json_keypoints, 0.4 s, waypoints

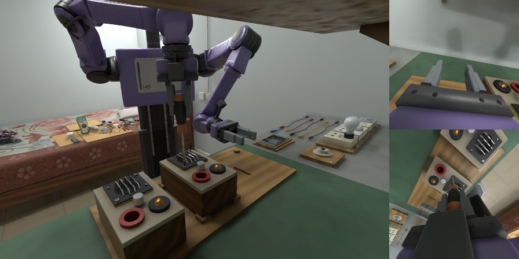R 556 -21 1072, 0 0 -100, -38 -92 0, 30. L 524 203 948, 94 35 -6, 35 -94 0, 54. Camera 1036 -143 1184, -90 30 -32, 32 95 -4
{"right": {"points": [555.8, -21.2, 1192.4, 565.7, 2.1, 1072.5, 546.8, -43.9, 1072.3]}, "left": {"points": [411.3, 161.1, 955.2, 536.5, 168.2, 948.6, 510.8, 237.3, 948.2]}}

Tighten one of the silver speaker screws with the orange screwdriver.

{"right": {"points": [555.8, -19.7, 1191.2, 564.8, -14.0, 1071.3, 547.3, -24.2, 1071.2]}, "left": {"points": [412.0, 161.3, 955.0, 537.2, 168.4, 948.2, 511.6, 237.5, 947.9]}}
